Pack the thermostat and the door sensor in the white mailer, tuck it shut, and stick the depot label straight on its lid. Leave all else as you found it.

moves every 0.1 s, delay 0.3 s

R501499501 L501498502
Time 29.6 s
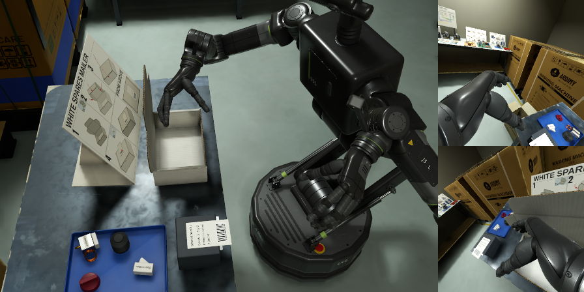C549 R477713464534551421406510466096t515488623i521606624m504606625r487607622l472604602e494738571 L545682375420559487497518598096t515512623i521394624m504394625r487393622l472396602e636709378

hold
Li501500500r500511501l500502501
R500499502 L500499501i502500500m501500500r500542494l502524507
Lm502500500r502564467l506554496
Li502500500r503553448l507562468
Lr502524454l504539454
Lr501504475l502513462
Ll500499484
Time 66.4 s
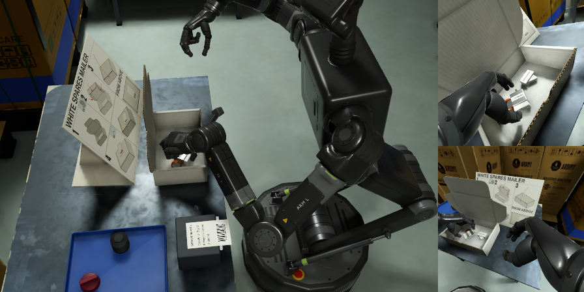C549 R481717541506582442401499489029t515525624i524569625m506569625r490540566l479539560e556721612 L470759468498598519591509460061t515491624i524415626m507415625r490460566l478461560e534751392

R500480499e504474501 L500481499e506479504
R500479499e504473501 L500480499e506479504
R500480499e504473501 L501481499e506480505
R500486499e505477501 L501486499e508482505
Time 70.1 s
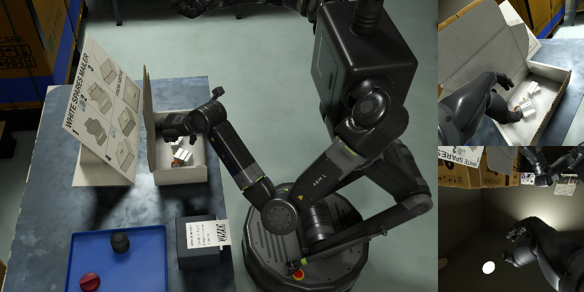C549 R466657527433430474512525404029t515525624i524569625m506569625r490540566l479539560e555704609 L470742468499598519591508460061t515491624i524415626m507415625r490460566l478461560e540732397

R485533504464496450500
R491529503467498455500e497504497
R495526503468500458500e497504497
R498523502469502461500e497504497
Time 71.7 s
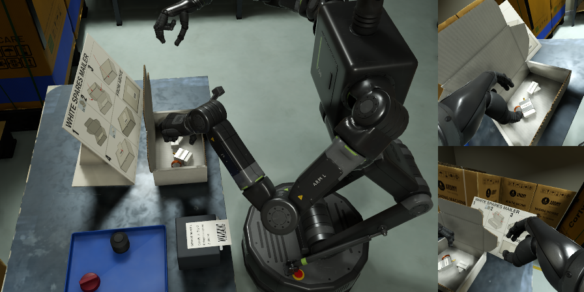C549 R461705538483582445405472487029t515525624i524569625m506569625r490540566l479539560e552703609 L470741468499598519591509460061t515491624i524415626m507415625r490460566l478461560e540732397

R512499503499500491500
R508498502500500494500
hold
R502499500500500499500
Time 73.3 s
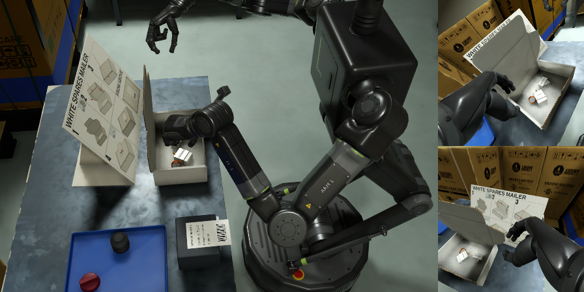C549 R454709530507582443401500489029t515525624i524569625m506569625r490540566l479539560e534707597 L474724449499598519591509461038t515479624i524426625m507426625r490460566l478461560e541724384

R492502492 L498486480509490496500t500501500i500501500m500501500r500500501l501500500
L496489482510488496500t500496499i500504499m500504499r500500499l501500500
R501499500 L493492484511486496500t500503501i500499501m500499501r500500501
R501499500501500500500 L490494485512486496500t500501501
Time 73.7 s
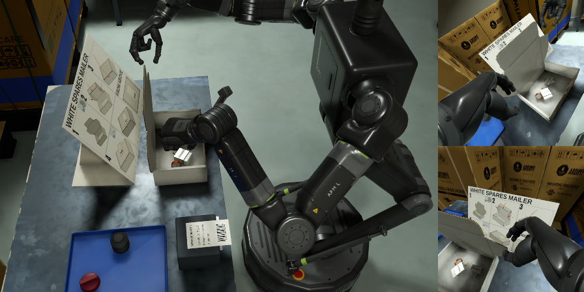C549 R443712521507582443401500489029t515525624i524569625m506569625r490540566l479539560e525709588 L475715438499597525594509466030t515475624i523430625m507430625r490460565l478461559e542721378

L488496488512487495500
R501499499500500500500 L486498490512487495500
L485499493511486496500
L483500495510487497500
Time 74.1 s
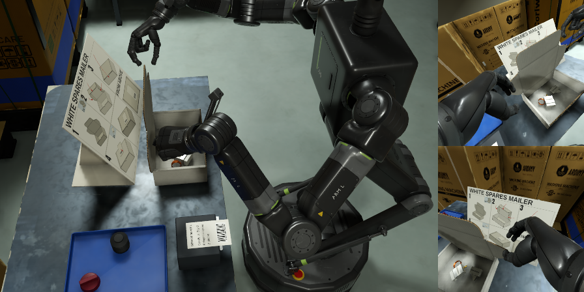C549 R442712521506582443401500489029t515525624i524569625m506569625r490540566l479539560e524709587 L472711431498592540599508486029t515475624i523431626m507431625r490460565l479461559e545722376

L480501499507491498500
L477503503504496499500
L475503506
L476503506500499500500
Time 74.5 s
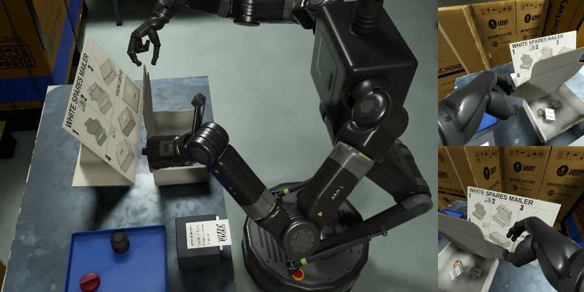C549 R442712520506582443401500489029t515525624i524569625m506569625r490540566l479539560e524709587 L464710428495584555600502507030t515476625i523431626m507431626r490460566l479461559e544724379

L485501503
L496500501
hold
hold
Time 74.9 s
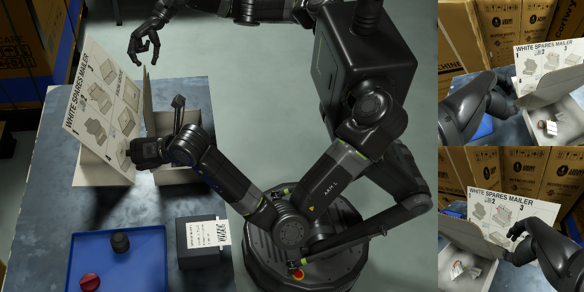C549 R442712521506582443401500489029t515525624i524569625m506569625r490540566l479539560e524709587 L454712430494582557599500511030t515476625i523431626m507431626r490460566l479461559e539722384

R501499500
hold
R501504496 L500505503
R502514490 L499514510
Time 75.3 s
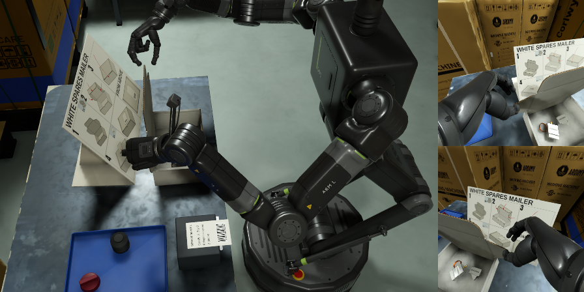C549 R442712521506582443401500489029t515525624i524569625m506569625r490540566l479539560e524709587 L452712431493582557599500511030t515476625i523431626m507431626r490460566l479461559e538722384

R502521484 L499521515
R502522483 L499523517
R502517487 L500518513
R502508494 L501508506
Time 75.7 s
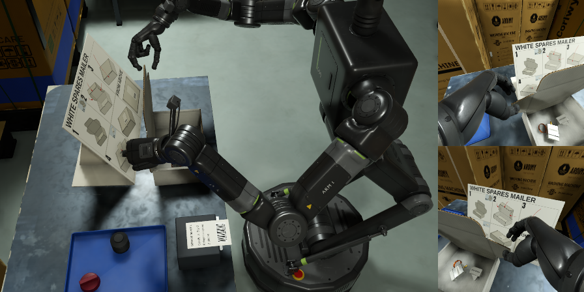C549 R443717518507582443401500489029t515525624i524569625m506569625r490540566l479539560e524711586 L452717433493582557599500511030t515476625i523431626m507431626r490460566l479461559e539724385

hold
L501498500
Rt500504500i500496500m500496500 Lt500494500i500507500m500506500
hold
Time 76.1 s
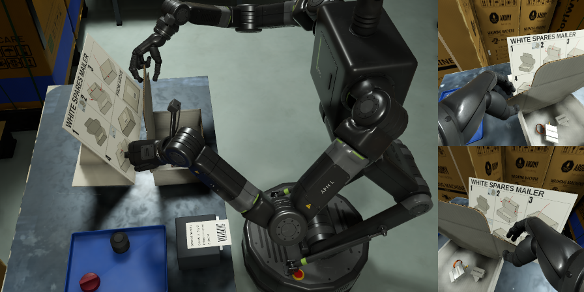C549 R443723514507582443401500489029t515525624i524569625m506569625r490540566l479539560e525714584 L451723438493582557599500511030t515476625i523431626m507431626r490460566l479461559e540727388

Ri500496500m500496500 Lt500494500i500507500m500506500
Rt500503500i500496500m500496500 Lt500495500i500507500m500506500
Rt500503500i500496500m500496500 Lt500495500i500507500m500506500
Ri500496500m500496500 Lt500495500i500507500m500506500
Rt500503500i500495500m500496500 Lt500495499i500507499m500506499
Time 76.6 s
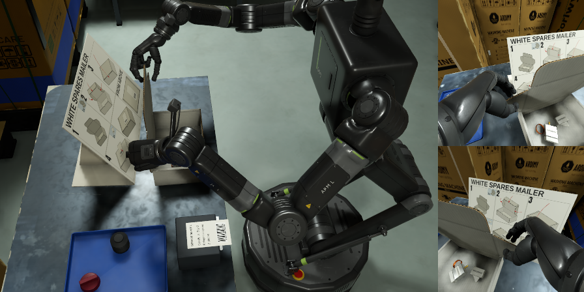C549 R443723514506582443401500489022t515528624i524566625m506565625r490540566l479539560e525714584 L451723438493582557599500511018t515470625i523437626m507436626r490460566l479461559e540727388

Rt500503500i500496500m500496500 Lt500495499i500507499m500506499
Rt500503500i500495500m500496500 Lt500495500m500506500
Rt500503500i500495500m500496500 Lt500499500i500501500m499500500
Rt500503500i500495500m500496500 Lt501490496i499505497m499503497r500500499l500500499
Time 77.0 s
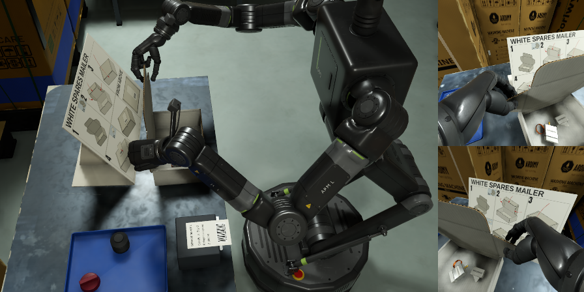C549 R443723514506582443401500489015t515531624i524561625m506561625r490540566l479539560e525714584 L451723438493582557599500511005t515465625i523445626m507443626r490460566l479461559e540727388

Rt500503500i500495500m500496500 Lt502479491i497510495m499507495r500500497l500500497
Rt500503500i500495500m500496500 Lt503473487i496513493m499511493
Rt499503500m500496500 Lt503475489m499510495r500500497
Ri500499499 Li497514494m499511495r500500497l500500498
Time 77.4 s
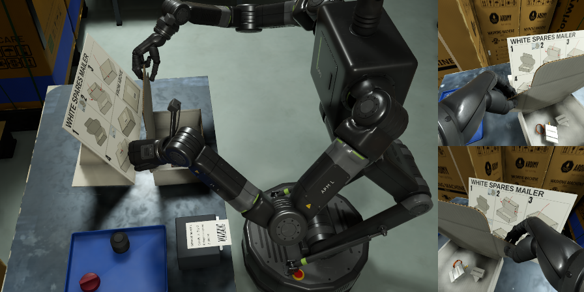C549 R443723514506582443401500489005t515535624i524555625m506556625r490540566l479539560e525714584 L451723438493582557599500511000t515463624i524448626m506447625r490460565l479461559e540727388

Rt500509497i498495498m500497498r500500499l500500499 Ll501499498
Rt502520492i497490496m500492495r500500497l500500497 Lt504476489r500500497l501499498
Rt503527488i496486494m499489493 Lr500500497l500499498
R501498500500502500500r500500497 L502499499500498500500
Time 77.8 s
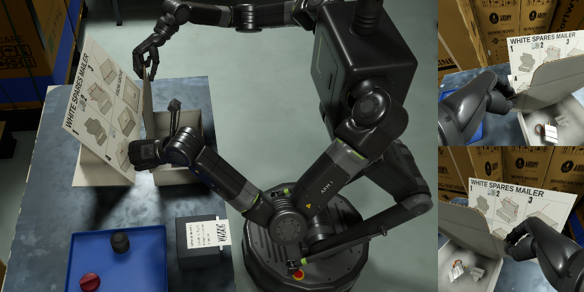C549 R443723514506582443401500489001t515536624i524552626m506552626r490540566l479539560e525714584 L451723438493582557599500511000t514460623i521448625m504448624r490460562l479460556e540727388

R503498500500506500500t503526488i496485493m498488493r500500497l501500497 L503499500500494500500r499499498l500500498
R505499500500511500500 L505499500500490500500
R507499500500515500500r500500497 L507499501500485500500r500499499l500499498
R508500500501518500500r500500497l500500498 L508500501500482500500
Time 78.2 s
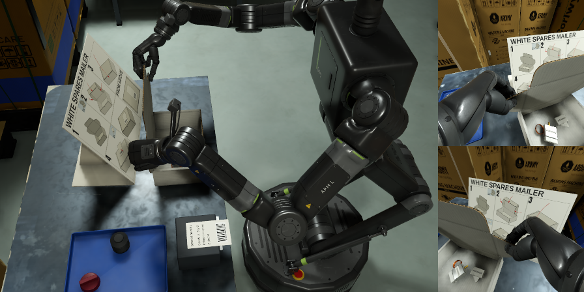C549 R443723514506582443400500490000t515539624i523551625m505552625r490540563l479539557e525714584 L451723438493582557599500512000t514461624i522448625m504448624r491460558l479459553e540728388

R508500500501519500500 L508500501500482500500m502511494r500499499
R508500499500518500500i502485494r500501497l500501498 L508500502500482500500
R509500498500518500500 L508500503500481500500
R509500496500518500500 L509499505500482500500r500499499
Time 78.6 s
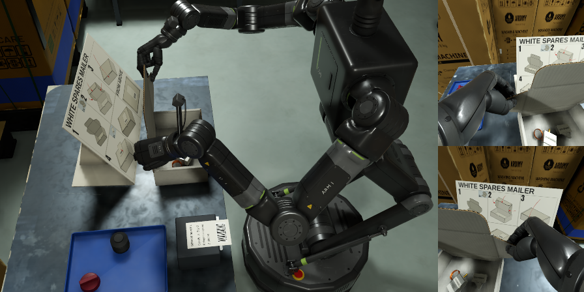C549 R445722513494582443401500511000t513539624i517551625m501551625r490540560l479539554e527716585 L453723438481582555595501532000t514461624i522449625m504448625r490459557l478459551e542731390

R510500495500518501500i499489494m504486492r499501499l500501499 L509499506500482500500
R511500494499518500500 L510499507501482500500i498511495m496513492
R512500492497518499500 L510500509503483500500
R512500491495517498500i496490496m503484492r500501499l500501499 L510500511505484499500t507477490m495516491e495503517
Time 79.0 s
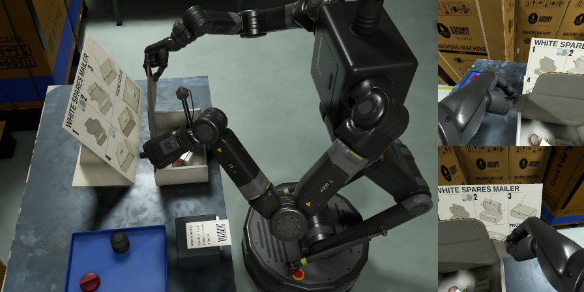C549 R447723514478582447407499537000t512539624i522549625m501553625r490541557l479540552e528720583 L456723439467582547582501557000t513460623i522450625m509446625r490458556l478458551e543734396

R512501489494516496500e492507481 L510501512506484498500e493500516
R511501488494516496500t506524489i495486494m502485492r500502499 L509501513507484498500e494501520
R511501488494516497500 L509502513507484498500t508479490m495518490
R511502488493516498500i498482492m498488493 L508502513507484499500
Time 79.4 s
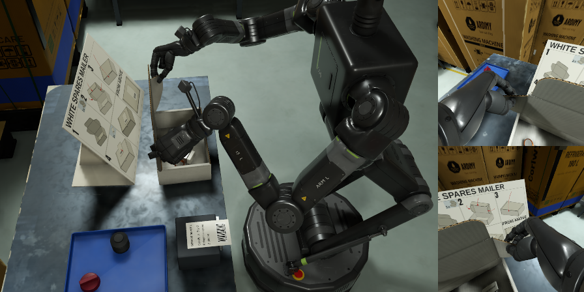C549 R451723513465580452421502561000t512540623i524551625m503553625r490542557l478541551e527724577 L459723441455580540564498577000t512459623i522450625m510445625r490458556l478458551e542737403

R511502487493516499500 L508503514507484500500
R512503487493516500500 L508505514507484501500t510478490
R512505487493515501500 L509506514506484503500
R514508488493513504500 L510509513506486505500
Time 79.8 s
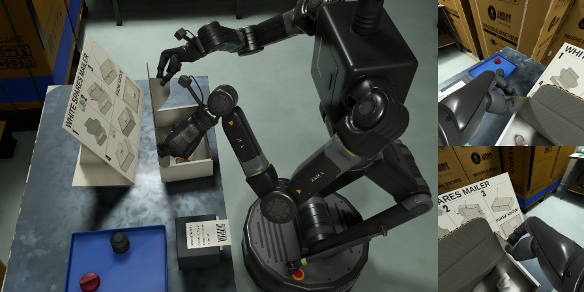C549 R455723510455577455439511578000t515539624i518553626m506551625r490543556l478542551e524727568 L462723444446577535543489590000t511459623i522450625m508444625r490458556l478458551e540738411

R516511489494511506500 L512512512505488507500t510477490m498515492
R519515491495508508500t502527488e517515499 L516516509503491509500e521515502
R522521493497503511500 L520521507500496512500e530518490
R522525496498499512500 L521525505498500513500e536519483
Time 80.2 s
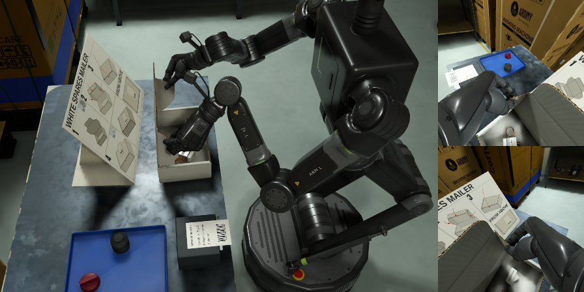C549 R459724507442571460459517590000t515538624i517553626m505551624r490543556l478542551e525732560 L466724448435571527521483596000t513460623i523449625m506447624r490458556l478458551e542741420

R521528497499497512500 L520528504498502512500t508475489m496514492e538517480
R519528497500496512500e541517515 L517529504497503511500e535513479
R516530497502496511500t502526488i501482492e541515513 L515531503496503510500e532509478
R513529497501497509500 L512530503497502509500t507474488m499511494
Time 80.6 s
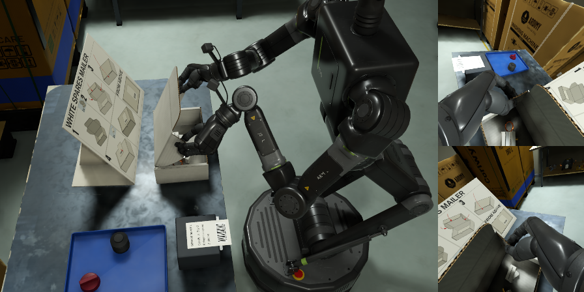C549 R467731507427558463465515592000t514538624i517553626m505551625r490543556l478542551e535739563 L474731450421558521515485598000t515461624i523449625m509447624r490458556l478458551e554748418

R509523496499499507500i500483492m500490494 L507524503500501508500
R505515495498500505500t498527487i495489495m500492495 L504518503501500505500
R502508495 Lt502474488i497514494
Ri498486494m499491495
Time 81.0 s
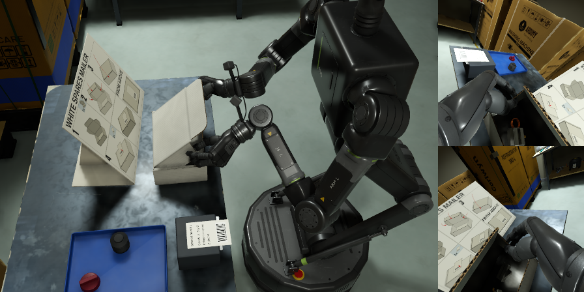C549 R474741507419545462461507592000t517537624i526551626m505549624r490543556l478542551e550744570 L481741451413544520518493598000t518462624i523448625m506449623r490458556l478458551e568752410

R499501497500498499500 L499503502
hold
Rt497527488i494488496 Lt501474488
hold
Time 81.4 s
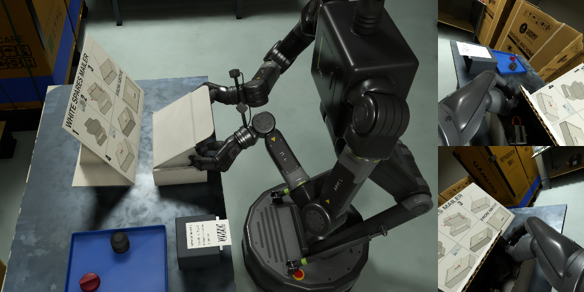C549 R476745507416540462462507592000t517538624i524552626m506550624r490543556l478542551e554746570 L482745451410539519517493598000t519462624i523448625m507449624r490458556l478458551e572753409

Rt498514495i497494498m500495498 Lt500487495i499507497m499505497
Rt501500500i502499499m500499500 Lt501500500i500499500m500501500
Rt501499500i503501500m500501500 Lt500501500m500499500
Rt500499500i502502500m500502500 Lt500502500i499499500m500498500
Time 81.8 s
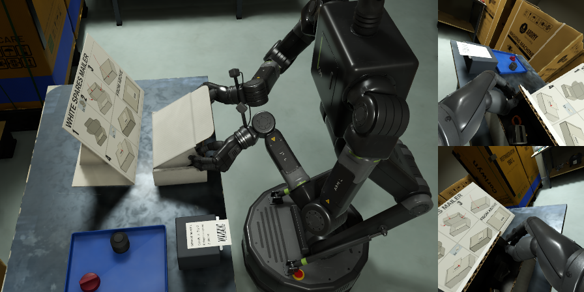C549 R476745507417540462462508592000t517538624i524552626m505551624r490543556l478542551e554745570 L482745451410539519517493598000t519462624i523448626m507449624r490458556l478458551e572753409

Rt499499499i503506501m500503500 Lt499502500i499499500m500498500
Rt499498499i502504500m500504500 Lt500503500i499498500m500497500
Rt498492499i500514498m500510500r500498503l500499503 Lt498508500i500490499m500489500r500500503l500501503
Ri497511497m500510501r500499503 Lt497506500i500490498m500488500r500501504
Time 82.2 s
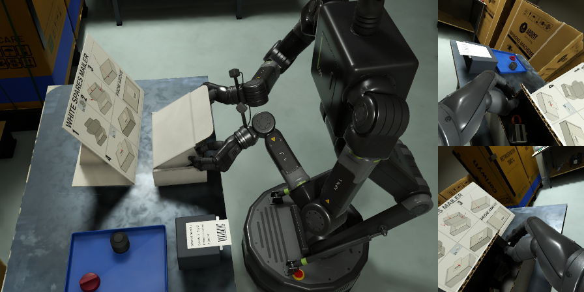C549 R476745507417540462461508592002t518535625i526552626m505551624r490543556l478542551e554745570 L482745452410540519518493598002t520463624i524444626m507447624r490458556l478458551e572753409

Rt498496500i496516495m501508501r500498507l501498506 Lt497504500i501491498m499488500r500502507l501502506
Ri497510498m501504501r500500504l500499504 Lt497501500m499494501
R503498501t499499500i499503501m501505500r500499503l500500503 L503498499t498503500i500498501r500500504l500500503
R510495504i500497502m500504500r500500502l500500502 L510494497i500500501m500501501r500500502l500500502
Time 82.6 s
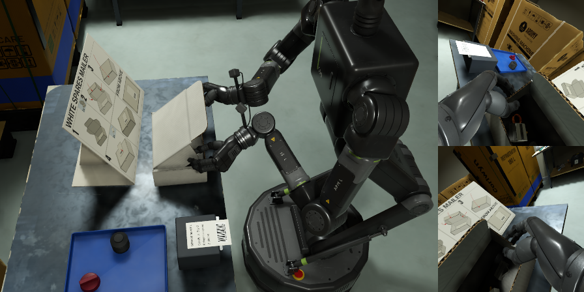C549 R476745506417540461461508592017t517529624i527562626m505560624r490542558l478541553e554745570 L482746452411540520519493598017t518469624i523436625m507438624r490458558l478459553e572753409

R514492508t500492500i500502501m500509500r500500502 L519489496i500501501r500500502l500500502
R514490511501498500500t500487501i500509501m500512501r500500502 L525482497e516504502
R507490514503494499500t500483500i500515500m500516500r500500502l501500501 L526473502i500501500r500500502e515506513
R495492517506488498500t500482500i500517500m500518500 L523464510
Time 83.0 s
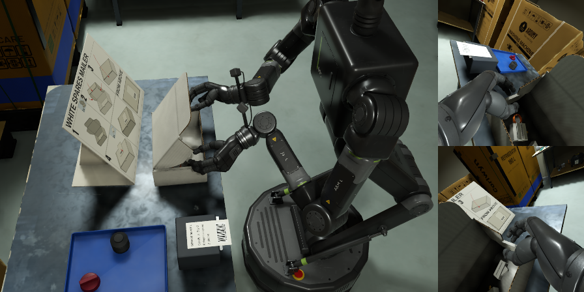C549 R477745507418541461460508591025t515528624i524570625m506566625r490541563l478540557e555745571 L483745452411540520519493598025t515472624i524432625m506432625r490459564l478460557e573753408

R484495518507484497500t500485500i500514500m500515500r500499501e493465543 L518464514
R478496519508483496500m500509500r500499501l500499501e491459544 L511470514
R477496518508483496500e493457539 L506476513497502500500e491500523
R478496516508483496500 L503479513490506499500e495500523
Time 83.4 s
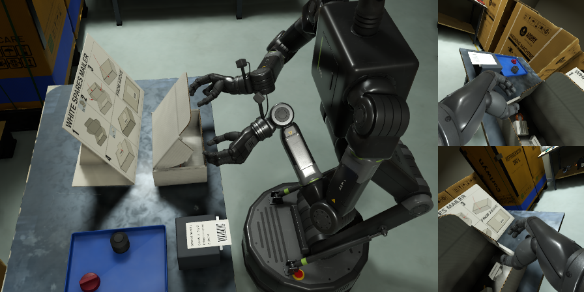C549 R480741513422544455452504588057t515511624i524583625m506583625r490541565l479540559e557740582 L494734453411540520519493598025t515473624i524433625m507433625r490459566l479460559e577755413

R480495515509483496500 L501480514485508498500e495499522
R483496512509483497500 L498481517484509497500e489497519
R484497510508482497500 L495482520483509497500e475492512
R485499507507482496500 L493485521483509497500e460487503
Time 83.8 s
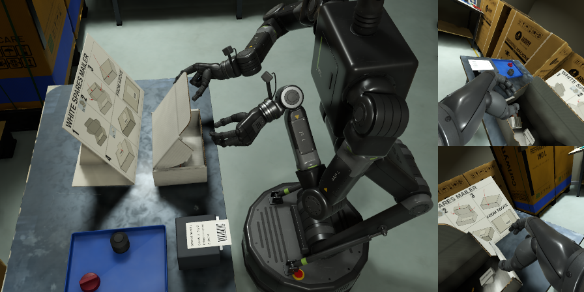C549 R471740520438553443432498573075t515501624i524591626m506592625r490540566l478539560e553722598 L498723459412543521523499597025t515473624i524433625m507433625r490459566l479460559e574755424

R485500505506482497500 L491487521484509497500e452482498
R485501503505482499500 L489488521484510497500e457481499
R485502502504481499500 L489490520483510497500e461479499
R486503501503481499500 L491491518484509496500e467481501
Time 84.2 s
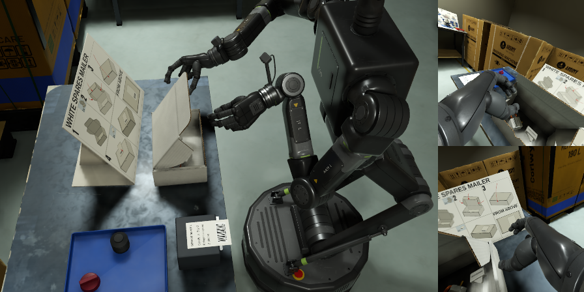C549 R465739524456563436415494552075t515501624i524591626m506592625r490540566l478539560e552707606 L497716468417552520535522591025t515473624i524433625m507433625r490459566l479460559e563752429

R486503499502482499500 L492491517484509497500e475483504
R486504497503482499500 L492491516484509497500e480485505
R487503496503483499500 L492492515485509497500e482486505
R489503496502485500500 L493494513488507497500e484487505
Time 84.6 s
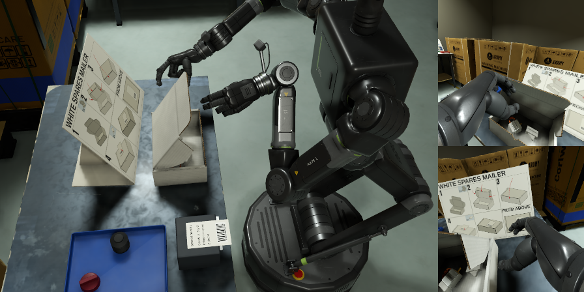C549 R459741525476568430404493526075t515501624i524591626m506592625r490540566l478539560e548700608 L492712477423561517549540578025t515473624i524433625m507433625r490459566l479460559e546744428

R491503496502487500500 L495494512489506498500e486488505
R491503495503487499500e486502491 L495493512489507498500e485487504
R490504493503485499500e486515487 L494492514487508498500e482483504
R489506491503482499500 L492492516485509497500e480479505
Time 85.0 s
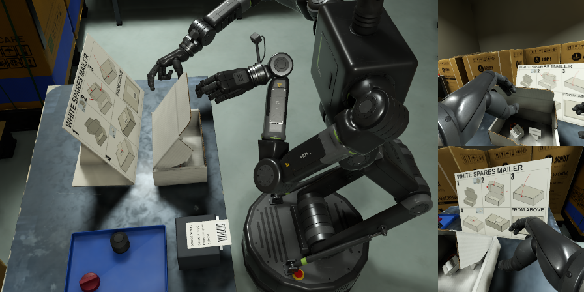C549 R454743524495570429400494501075t515501624i524591626m506592625r490540566l478539560e540693606 L489709483428568512559553561025t515473624i524433625m507433625r490459566l479460559e538737430

R487507490503481500500 L492492518484509497500e479476505
R487507488503481500500 L492492518484509497500e479473504
R490507487503481499500 L492491517484509497500e478469503
R492506487503481499500 L493491516485509497500e478467502
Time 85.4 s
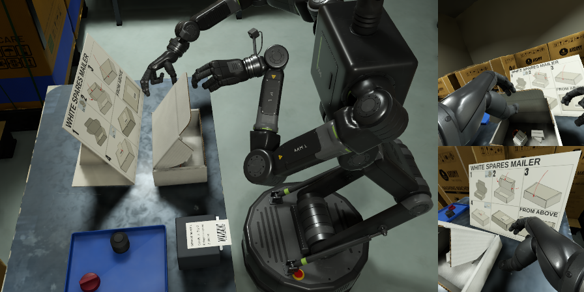C549 R450745522511573433402496479075t515501624i524591626m506592625r490540566l478539560e533697601 L486706490431572505567561542025t515473624i524433625m507433625r490459566l479460559e531730432

R494506487503481500500 L495493514487508498500e482470502
R496506486503483500500 L497494510491506498500e487477501
R499506485502487500500 Le493487501
R501507483502492500500
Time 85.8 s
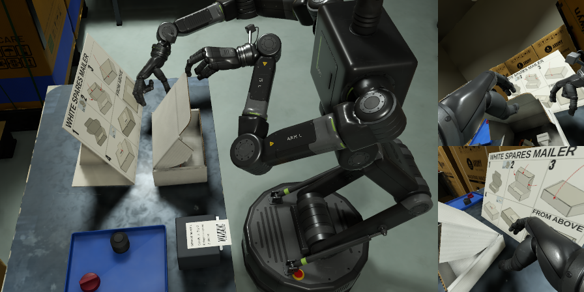C549 R446749517530575441412498452075t515501624i524591626m506592625r490540566l478539560e522703589 L482703497435576496574564517025t515473624i524433625m507433625r490459566l479460559e521717433

R504509479
R505510478
R504506487500500500500
hold
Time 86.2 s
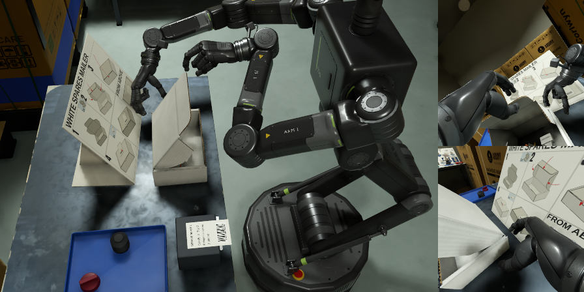C549 R445753511541577451423500436075t515501624i524591626m506592625r490540566l478539560e514704578 L480702500436577493577564508025t515473624i524433625m507433625r490459566l479460559e518711433

hold
R507501499 L493508499500499499500e498497495
R512503499500499500500 L485517498500499498500e497494491
R510502499 L482520497500499497500e496493489
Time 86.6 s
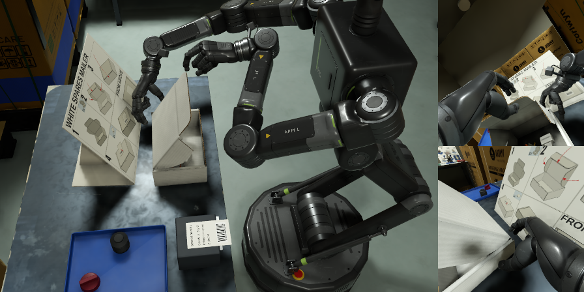C549 R446756506542577451424500435075t515501624i524591626m506592625r490540566l478539560e514706576 L481702500436577493576564508025t515473624i524433625m507433625r490459566l479460559e518711433

L484519497500499496500e496493491
L491511497e498496495
Le499498498
L501499499
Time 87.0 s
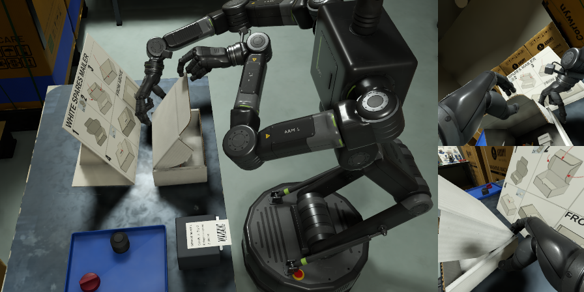C549 R449757506542577451424500434075t515501624i524592625m506592625r490540566l478539560e515707578 L475708499439579492578562509025t515473624i524433625m507433625r490459566l479460559e517709430

Lt500498500i500503500m500503500
Lt500496500i500505500m500505500
Lt500496500i500505500m500505500
Lt500496500i500505500m500505500
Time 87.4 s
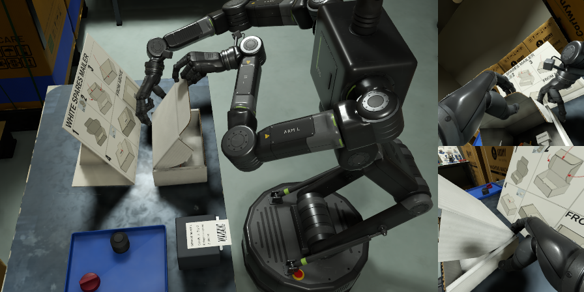C549 R450757506542577451424500434075t515501624i524592625m506592625r490540566l478539560e516707578 L473712499440580492579560510025t515473624i524433625m507433625r490459566l479460559e516708428

Lt500496500i500505500m500505500
Li500505500m500505500
Lt500496500i500505500m500506500
Lt500496500i500505500m500506500
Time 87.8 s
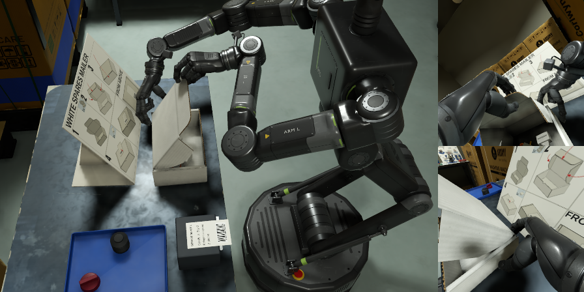C549 R449757506542577451424500434075t515501624i524592625m506592625r490540566l478539560e516707578 L472712499440580492579560510014t515468624i524439625m507439625r490459566l479460559e516708428

Lt500496500i500506500m500506500
Lt500496500i500505499m500501499
L502499499500500501500t500496500i500504499
L503500500500500504500t500493497i499504498m499505497r500500499e498495499
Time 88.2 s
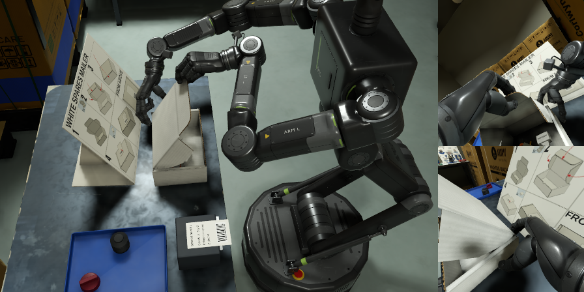C549 R449757506542577451424500434075t515501624i524592625m506592625r490540566l478539560e516707578 L472712499440580492579560510004t515464624i524445626m507446626r490459566l479460559e516708428

L503501500500500509500t502477490i496512495m498513494r500500497l500500498e498495498
L504503499499500514500t505464479i494520490m498520489
L505504499498500517500t506461476i494521489m498521488r500500497l501500497e503508499
L505505499498500519500i495521489r500500497e508518500
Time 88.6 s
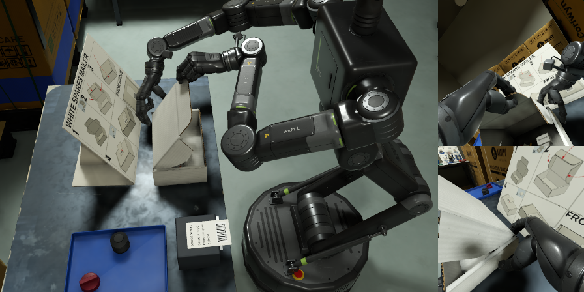C549 R449757506542577451424500434075t515501624i524592625m506592625r490540566l478539560e516707578 L473712499437577492577563510000t515462624i524448625m506447625r490459566l479460559e516707428

L505506500498500520500t506463477l501499498e512525500
L505508500498500519500t506463478m497521487r499500497l500500498e515528499
L505509500498500519500m497522486l500500498e517528499
L505509499498500520500r500500497l500500498e517527498
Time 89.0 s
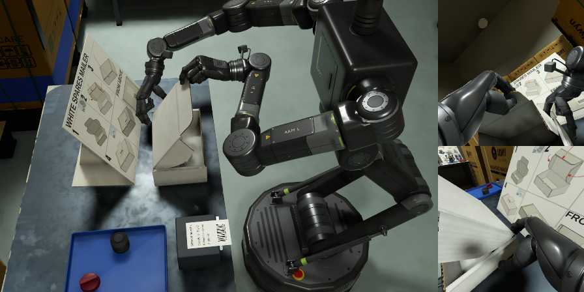C549 R450757506542577452424500434075t515501624i524592625m506592625r490540566l478539560e516707578 L474713499420558490558581507000t515459623i524448625m507448625r491459562l479460556e517710427

L504510499498500520500e518526498
L503511499498500520500t505464478i494522488r500499497l500499498e519525499
Ri500498500 L503511499498500520500e519523500
Ri500497500 L503512499497500520500e519522501
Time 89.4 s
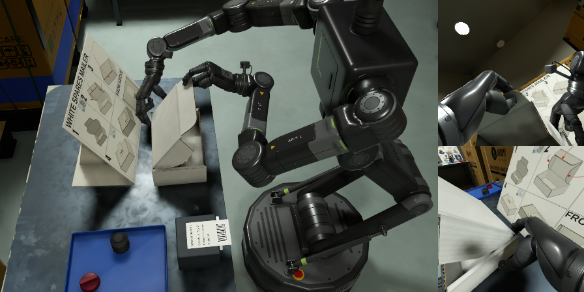C549 R450757506542577451424500435076t515501624i524593625m506592625r490540566l478539560e515707578 L476715499406533488533594504000t515459623i524448625m507448626r490460559l479460554e524721427

Ri500496500 L502512498497500520500t506465479m497522485r500499499l500499499e518519503
L502514498498500520500e518517506
Ri500495501 L501515498498500519500e517515509
L500518498498499517500i494523488r499499499e516513512
